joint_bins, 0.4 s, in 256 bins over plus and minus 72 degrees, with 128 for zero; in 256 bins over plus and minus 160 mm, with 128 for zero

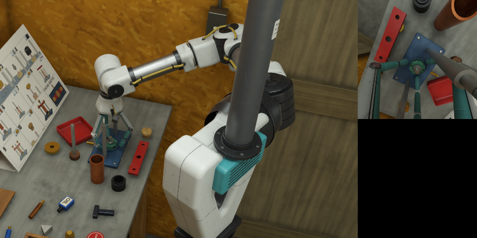R joints 72 47 -97 100 73 -72 29, 558 -236 852, 0 0 -100, 88 48 0, 58, tips 0 -35 199, 31 17 200, -30 18 199. Torso joints 468. Base. Camera -365 636 2078, 45 -60 -66, -76 -65 8

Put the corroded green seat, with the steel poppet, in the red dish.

128 128 128 128 128 128 128 70 128 132 128 124 127 128 131 125 128 128 128 128 128
